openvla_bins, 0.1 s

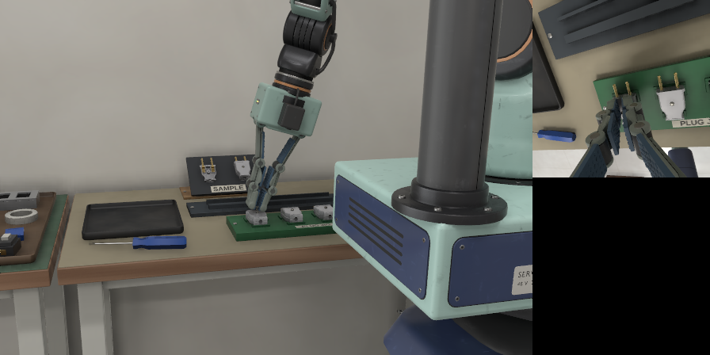R -13 33 980, -29 94 18, 93 23 30, 5. Base. Camera 1179, 1 -97 -25

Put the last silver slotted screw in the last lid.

127 128 128 129 130 122 0 128 128 128
